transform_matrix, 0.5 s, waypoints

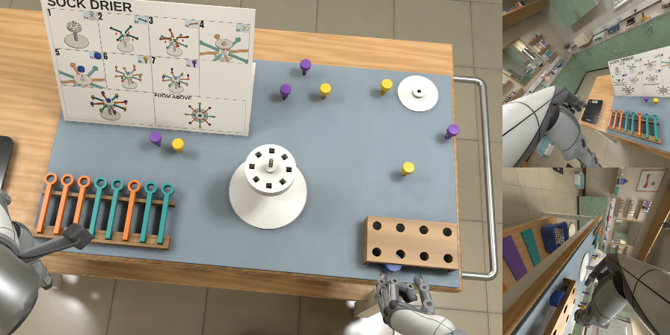R 199 -496 93, 60 -61 -52, 72 70 1, 31, tips 13 18 134, 16 83 136, 7 47 81, -11 43 71. L 561 -51 481, 0 0 -100, -100 0 0, 104, tips 9 10 133, 25 -112 135, 6 -113 135, -11 -113 131. Base. Camera 258 -165 1165, 27 -23 -94, -64 -77 1
right matrix: -0.357 0.717 0.599 0.199 0.375 0.697 -0.611 -0.496 -0.856 0.006 -0.518 0.093; gripper: 0.031; thumb: 0.013 0.018 0.134; index: 0.016 0.083 0.136; middle: 0.007 0.047 0.081; ring: -0.011 0.043 0.071
left matrix: 0.000 -1.000 -0.003 0.561 -1.000 0.000 0.002 -0.051 -0.002 0.003 -1.000 0.481; gripper: 0.104; thumb: 0.009 0.010 0.133; index: 0.025 -0.112 0.135; middle: 0.006 -0.113 0.135; ring: -0.011 -0.113 0.131
base: 0.000 0.000 0.000

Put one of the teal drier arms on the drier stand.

right matrix: -0.369 0.706 0.605 0.205 0.375 0.708 -0.598 -0.505 -0.850 0.006 -0.526 0.040; gripper: 0.030; thumb: 0.013 0.019 0.134; index: 0.016 0.083 0.135
left matrix: 0.000 -1.000 -0.001 0.560 -1.000 0.000 0.001 -0.051 -0.001 0.001 -1.000 0.482
